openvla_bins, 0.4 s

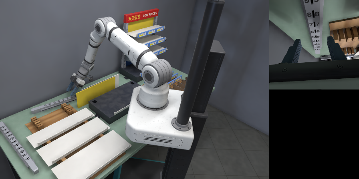R -444 16 1449, -56 82 11, 59 50 -63, 54. Base. Camera 937, 8 -82 -57

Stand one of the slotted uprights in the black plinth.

121 148 135 128 128 128 125 128 128 128
